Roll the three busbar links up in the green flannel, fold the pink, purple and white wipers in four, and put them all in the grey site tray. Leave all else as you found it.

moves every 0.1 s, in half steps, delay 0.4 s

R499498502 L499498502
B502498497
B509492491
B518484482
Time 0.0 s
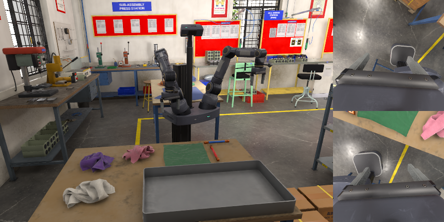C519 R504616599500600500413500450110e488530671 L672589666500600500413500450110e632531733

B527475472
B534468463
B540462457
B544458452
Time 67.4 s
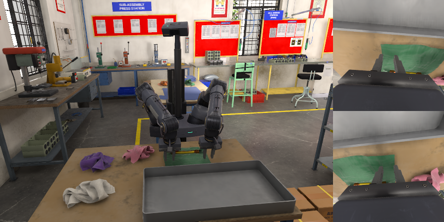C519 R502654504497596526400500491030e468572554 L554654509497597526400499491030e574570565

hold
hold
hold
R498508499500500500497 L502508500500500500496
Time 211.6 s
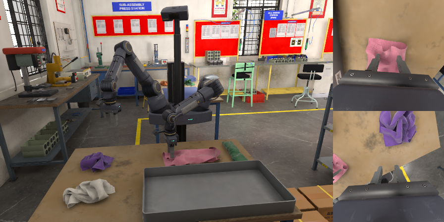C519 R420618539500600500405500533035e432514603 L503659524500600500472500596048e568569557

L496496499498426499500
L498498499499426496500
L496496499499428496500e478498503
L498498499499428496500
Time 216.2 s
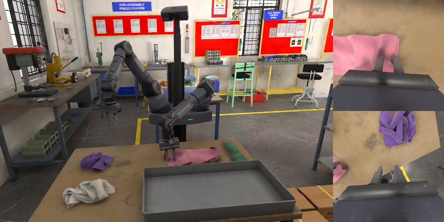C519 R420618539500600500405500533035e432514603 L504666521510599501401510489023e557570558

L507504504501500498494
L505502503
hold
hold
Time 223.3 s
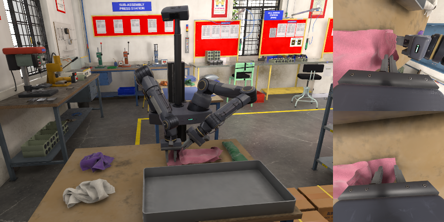C519 R504664515500600500401500490032e468548554 L520651527426567492434426493002e624584574

hold
hold
R499500502
R499504502
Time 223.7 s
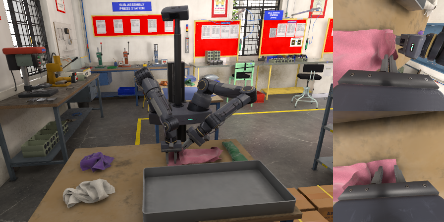C519 R504666515500600500401500490032e468550553 L519651527426567492434426493002e624585574

R500506502
R500506502500498500500
R500506502500498500490
R499504502500500500490
R499504502500500500490
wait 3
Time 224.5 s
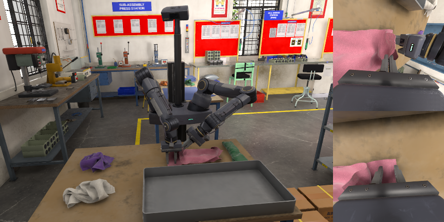C519 R505667515500600500401500489032e468550553 L519651527426567492434426493002e624585574

R499504502500500500496
hold
hold
hold
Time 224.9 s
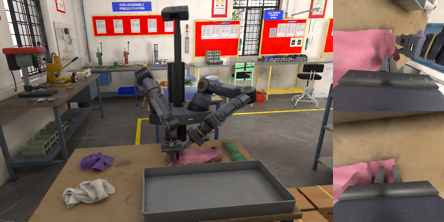C519 R505667515500600500401500489022e468550553 L520651527426567492434426493002e624585574

R499504502500500500492
hold
hold
hold
R499506502500500500497
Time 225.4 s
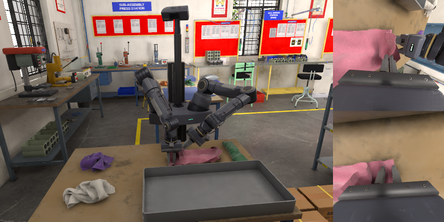C519 R505666515500600500401500489012e468550553 L520651527426567492434426493002e624585574

R499504502500500500504
hold
hold
R499504504500500500490
hold
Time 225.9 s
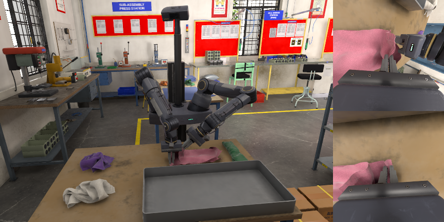C519 R505667514500600500401500489006e468550553 L520651527426567492434426493002e624585574

hold
hold
hold
R499506502
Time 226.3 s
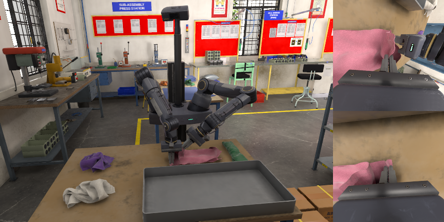C519 R505666514500600499401500489002e468550553 L520651527426567492434426493002e624585574

hold
R499504504
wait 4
R501500504 L502494501
R503492503 L507492502
R505482503 L514486505500500498500e510500508
R509470502e500494502 L518482506e513494511
R511462502502500500500e498484509 L524480505500500498500
R513458501e500480510 L528482506501500498500
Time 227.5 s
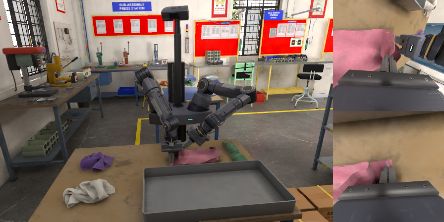C519 R505666515500600500401500489002e468549553 L520650527426567492434426493002e624584574

R515458503e502480510 L531484507501500496500
R517462504 L531488507
R521462503 L534494506499502496500
R528462504 L540498505501502496500
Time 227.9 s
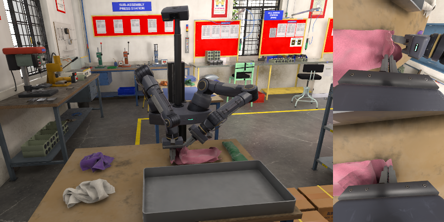C519 R506661515500600500401500489002e468547554 L523647528427568492433426493002e627583576

R536460504 L547500505501500496500
R540462505 L549500507501500496500
R543468506 L551498508501500494500
R545474508 L549500509501500494500e523496527
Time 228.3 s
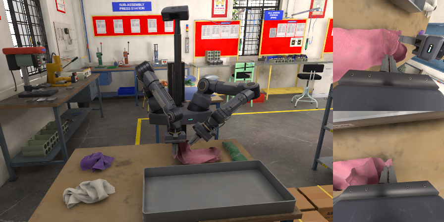C519 R510654515500600501401500489002e469542557 L530645529429570492431428493002e630580580

R547484507 L547508507501500494500e520502524
R549490507499500502500 L545520508500500492500e514506517
R549494507 L545530508502500489500
R545494508499500504500 L541538509502500489500
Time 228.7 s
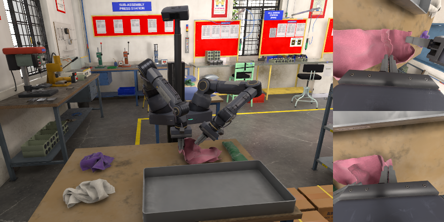C519 R519645516500600501401500489002e473539558 L541645530432573493428431493002e635578585

R534496506 L530534505500500492500
R526496504499500502500 L522526505501500494500
R511498503 L511512503
hold
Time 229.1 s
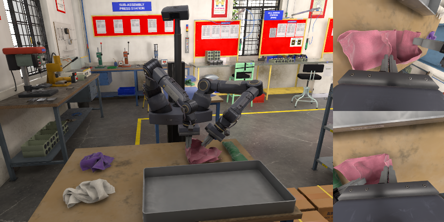C519 R528644517499600500401499489002e480540559 L550649531435576493425435492002e638578589

hold
hold
hold
hold
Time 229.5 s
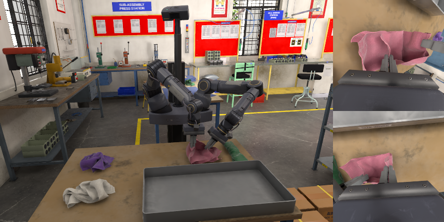C519 R534643517497600500401497489002e485541559 L555654532438579494422438492002e639579590

L496498501
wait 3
R502502501 L502506501500500498500
R505504503 L507516502499500496500
R509508504 L512526505501500494500
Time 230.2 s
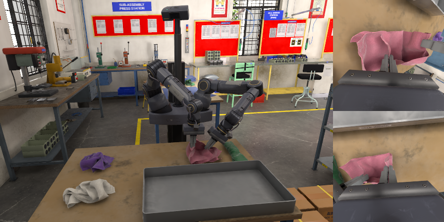C519 R534643517497600500401497489002e485540559 L555654532438579494422438492002e639579590

R511510503 L516530506500500492500
R515510503 L520528505500500492500
R517510504 L522524507500500492500
R520508505 L524514506501500494500
R522508505500500502500 L526508506501500496500
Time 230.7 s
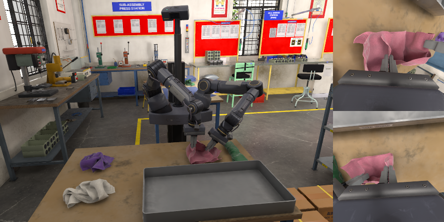C519 R535644517497600500401497489002e486541559 L556657532440580494420440492002e639579590

R524508505 L530502505501500496500e509508512
R526510504 L532502505e512504518
R526508506 L530500505499500496500e510504514
R526506504 L526500506e507500511
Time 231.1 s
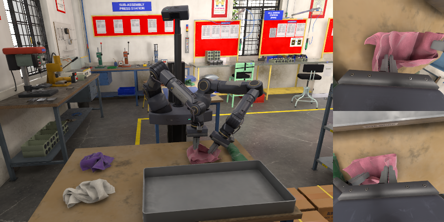C519 R539646518497600500401497489002e490543558 L561663533444583494417444492002e639579590

R519504504499500502500 L520500505
R511504503 L515500503
R505500503 L507498502
hold
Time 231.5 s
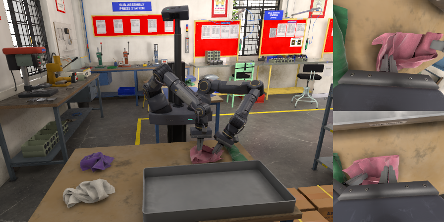C519 R545649518496600500401496489002e494547558 L568663534446584494416446491002e641579593

hold
hold
L498498500502500500506
R497500503501500498500 L498498500502500500510
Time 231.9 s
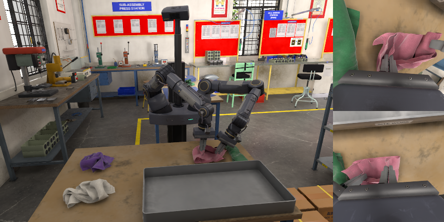C519 R548649519494600500401494489002e498548558 L571663534447584494416446492002e643579595

R497502505
R497504505501500496500
R499504506 L498498507496498499500
R499504506 L498498511494498499500
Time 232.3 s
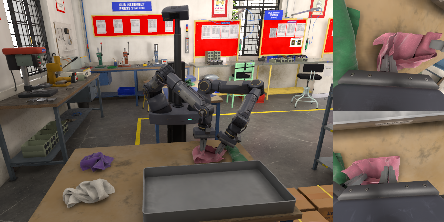C519 R548649519495600500401495489002e498548558 L571663534447585495416447491002e642579595

R504506507500500498500 L500500516492498502500
R503508505 L499500521490498502500
R503508505500500498500 L497500523488496503500
R506506507 L498498525488496503500
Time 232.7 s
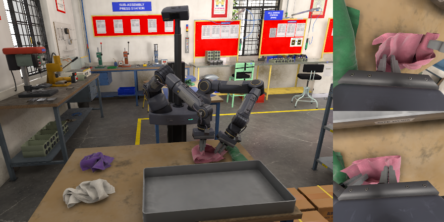C519 R548651519497600501401497489002e496548558 L571663535447585493416447491012e643579595

R510506508 L498498525488498503500
R514506507 L497498523490498502500
R516508506499500502500 L496498526490496502500
R520508505499500504500 L496498528490496502500
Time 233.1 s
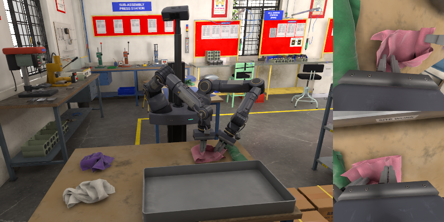C519 R549652520498600500401498489002e497549558 L571664538446583486417445493012e645577600

R520508507499500506500 L498498527490498500500
R520506507 L497498523490498500500
R516504506499500504500 L496498517492498502500
R511502503 L497498513
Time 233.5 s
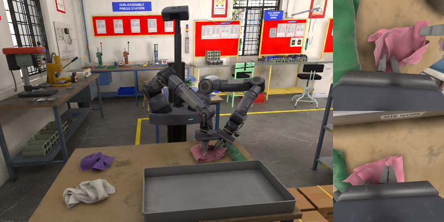C519 R552654521497600500401497489002e500551558 L571663543445581480418443496012e648576605

R505500503
hold
hold
R501498504500498500500 L497494503e503504505
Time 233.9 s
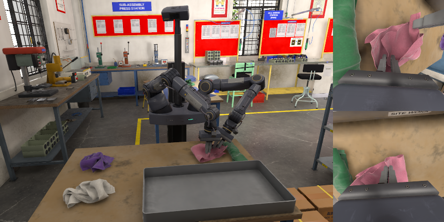C519 R557656523493600500401493489002e505554559 L571663547444578473419442498012e649573609

R506498509500494500500 L497490505
R512498514500490500500 L498488507
R514498515500488500500 L498488509
R514498517502488501500 L495490512500498500500
R515498519504490501500 L494494516500494500500
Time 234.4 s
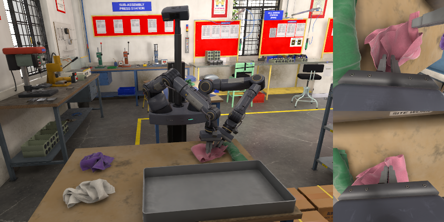C519 R557656523493600500401493489002e506554559 L571663548444578473419442498012e649573610

R516498523506488501500 L493498520502492500500
R516498523506488501500 L491500523502490500500
R518498524507488502500 L489500523502488500500
R516498523507490502500 L490498525502488500500
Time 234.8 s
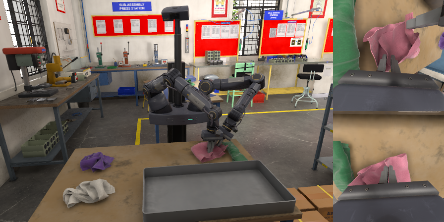C519 R560656525493600500402493481002e508554560 L570661549444578473419442498012e649571611

R510498516504492501500 L491498521502490500500
R505500511504494501500 L493498514502492500500
R502500508 L494498508
hold
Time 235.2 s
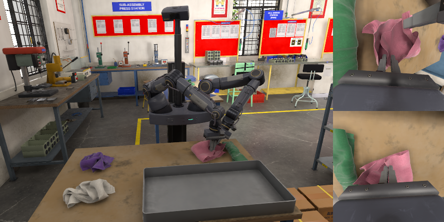C519 R564656529492600503404493474002e510556561 L569661553446579471419442492012e646563608

hold
hold
R498498500
hold
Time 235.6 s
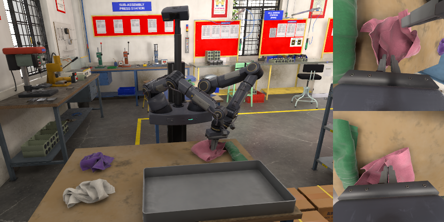C519 R566656532490599507405493468002e512558561 L568661556448579468420442486012e639552601

L499496504
L503490505
R499496502 L508482508
R500496502 L513474513
R500496502 L518466516
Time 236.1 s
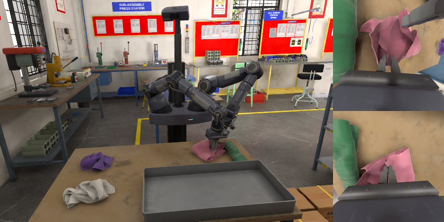C519 R566656532490599507405493469002e512558561 L568661556448579468420442486012e639552601

L523462517
R500496502 L527460518502502500500
R503496503498498500500e500504498 L532456521504502499500e524510583
R505496505494498501500 L541450523507504494500e513496579
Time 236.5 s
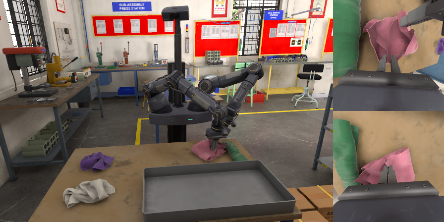C519 R566655532490599507405493469002e512558561 L571657558448579468420442486012e644554609

R508498506492496500500 L550446529510506489500
R510496506490494500500 L555444532514508488500
R512496507490494502500 L561440532515508486500
R512498507490494502500 L561444530515508486500
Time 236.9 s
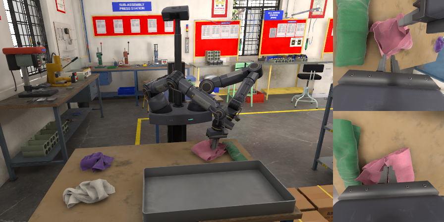C519 R567655532490599506406492468002e512558561 L577648562449580470419443486012e649556625

R512498507491496504500 L560450529513508485500
R512498507491496506500 L560456527511506485500e479464532
R513500509492496508500 L561462524509506486500e480468529
R514504509492496510500 L561466522508506484500e479470524
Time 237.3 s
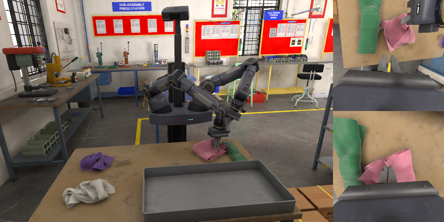C519 R570655533489599499407489466002e515556563 L589636568455587481413452485012e648549639

R514508509493496514500 L565466521508506482500e476470520
R514510509494496518500 L565466521508504482500
R516510508493496520500 L562470520506504484500
R516510506493496520500 L558474519504504485500
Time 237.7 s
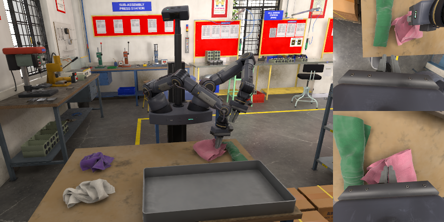C519 R573655535484598493408483464002e519556566 L602628573463592489408462486012e643540647

R514510507492496518500 L551478516504504485500
R508508506495498514500 L538480513505504488500
R505506505496498509500 L527486510504504491500
R501502504498500507500 L516492506e501500504
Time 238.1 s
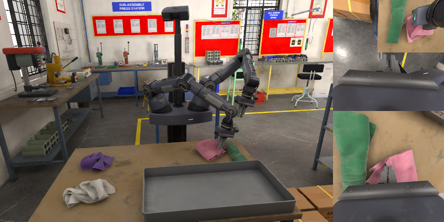C519 R576657536472595488412469463002e528563571 L616622577475597495404474488012e638533651

R499500504 Le503504503
hold
hold
hold
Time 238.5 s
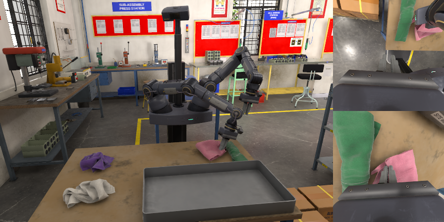C519 R578659537464592484416460462002e535571576 L624618579482598498402482490012e634530652

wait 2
R500500500500500500510
R500500500500500500516
R500502500
R500502500500498500517
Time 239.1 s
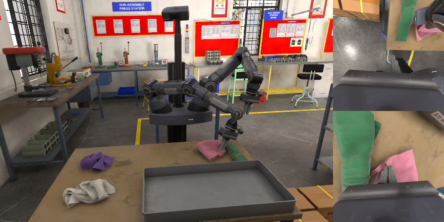C519 R579659537463591484417459463002e536572577 L624618579482598498402482490012e634530652

hold
hold
hold
R500498502
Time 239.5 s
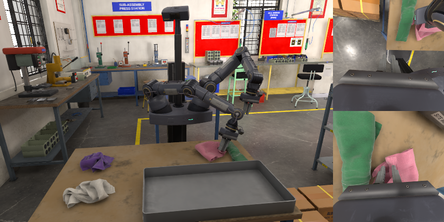C519 R579659537463591484416460463018e536573577 L624618579482598498402482490012e634530652

R505498505500500498500
R512498507
R516496508501500496500
R519498510502500493500
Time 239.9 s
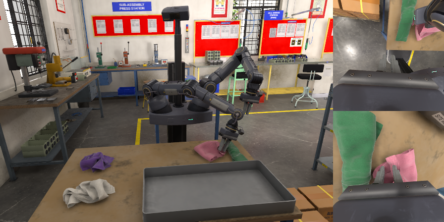C519 R579660537463591484417459462022e536574577 L624618579482598498402482490012e634530652

R519496510502502493500
R519496512502500493500
R515488511504500493500
R508478508504500491500
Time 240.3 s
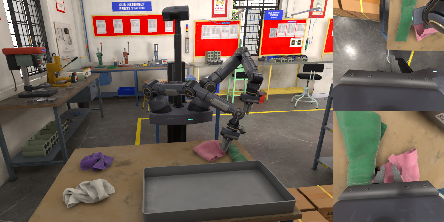C519 R582660537464592484416461462022e537575578 L624618579482598498402482490012e634530652

R503460505504500491500
R503444505505500488500
R501438506505500488500
R496438507505500488500
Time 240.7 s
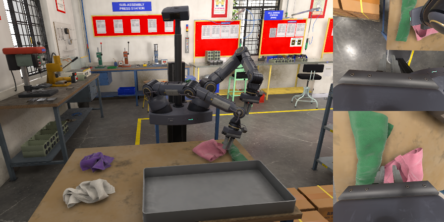C519 R586658539469594487414467461022e538576579 L624618579482598498402482490012e634530652

R485444508503502489500
R475448508503504489500
R459450508503506489500
R445452509504508491500
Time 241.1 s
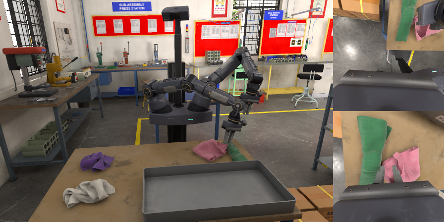C519 R587648540477597490412475460022e534566577 L624618579482598498402482490012e634530652

R434454510502510491500
R429456511502510491500e424434485
R424460510502510491500
R422464509504510493500
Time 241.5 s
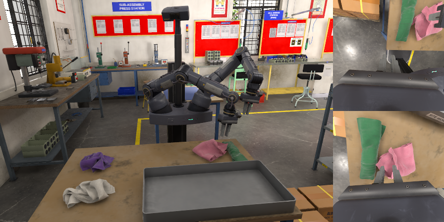C519 R581637541484598493409483462022e525551574 L624618579482598498402482490012e634530652

R422470509503510495500
R422476509503508495500 L499498502
R417480508503508495500
R411482507503508495504
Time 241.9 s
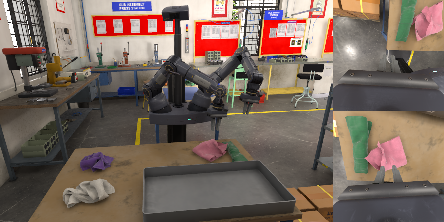C519 R569630543489599495406488468022e509537571 L624618579482598498402482490012e635530652

R403484507501508496500
R395484507501510496500
R388484507501510496500
R388486507501508498507
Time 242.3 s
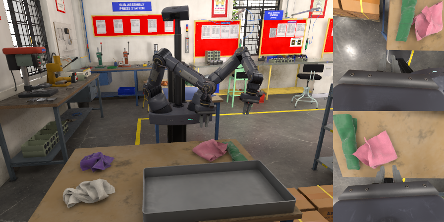C519 R551624545494600498404493474022e494527573 L624618579482598498402482490012e635530652

R391488508503508497500
R393488508503508497500
R401490506501508498500
R406492504501506498500e436488534
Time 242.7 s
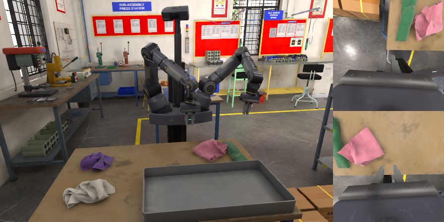C519 R529621546497600498402497481030e477519577 L624618579482598498402482490012e635530652

R419492505501506498500
R431494504500504500505
R451494504500504500500
R469496501
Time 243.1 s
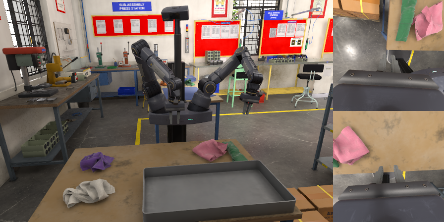C519 R508619547499600500401499486030e461513585 L624618579482598498402482490012e635530652

R484498502
hold
hold
hold
